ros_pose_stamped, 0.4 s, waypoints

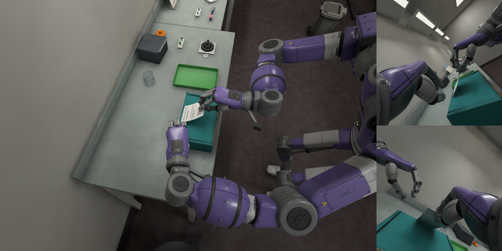R 593 78 142, 71 2 -71, 71 -4 71, 0, tips 15 42 124, 20 52 126, 4 54 124, -12 47 121. L 649 186 140, 18 -64 -74, -21 71 -67, 14, tips 15 -32 124, 21 -61 126, 4 -61 125, -13 -62 122. Base. Camera 551 501 765, 11 -48 -87, -98 -21 -1
right_pose: {position: {x: 0.5933, y: 0.0781, z: 0.1423}, orientation: {x: 0.664, y: 0.643, z: 0.282, w: 0.259}}
right_gripper: {position: 0.0000}
right_thumb: {thumb_x: 0.0154, thumb_y: 0.0417, thumb_z: 0.1243}
right_index: {index_x: 0.0203, index_y: 0.0517, index_z: 0.1260}
right_middle: {middle_x: 0.0037, middle_y: 0.0536, middle_z: 0.1242}
right_ring: {ring_x: -0.0122, ring_y: 0.0465, ring_z: 0.1205}
left_pose: {position: {x: 0.6488, y: 0.1862, z: 0.1402}, orientation: {x: -0.131, y: 0.924, z: -0.355, w: 0.049}}
left_gripper: {position: 0.0140}
left_thumb: {thumb_x: 0.0151, thumb_y: -0.0321, thumb_z: 0.1242}
left_index: {index_x: 0.0213, index_y: -0.0611, index_z: 0.1256}
left_middle: {middle_x: 0.0042, middle_y: -0.0610, middle_z: 0.1249}
left_ring: {ring_x: -0.0126, ring_y: -0.0618, ring_z: 0.1219}
base: {forward: 0.0000, left: 0.0000, turn_left: 0.000}

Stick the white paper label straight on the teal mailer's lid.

right_pose: {position: {x: 0.5789, y: 0.0776, z: 0.1115}, orientation: {x: 0.664, y: 0.643, z: 0.281, w: 0.259}}
right_thumb: {thumb_x: 0.0184, thumb_y: 0.0565, thumb_z: 0.1185}
right_index: {index_x: 0.0203, index_y: 0.0402, index_z: 0.1213}
right_middle: {middle_x: 0.0044, middle_y: 0.0501, middle_z: 0.1225}
right_ring: {ring_x: -0.0124, ring_y: 0.0459, ring_z: 0.1208}
left_pose: {position: {x: 0.6537, y: 0.1304, z: 0.1279}, orientation: {x: -0.130, y: 0.924, z: -0.355, w: 0.049}}
left_gripper: {position: 0.0137}
left_thumb: {thumb_x: 0.0150, thumb_y: -0.0324, thumb_z: 0.1241}
left_index: {index_x: 0.0212, index_y: -0.0611, index_z: 0.1256}
left_ring: {ring_x: -0.0126, ring_y: -0.0620, ring_z: 0.1219}
base: {forward: 0.0002, left: 0.0001, turn_left: 0.000}
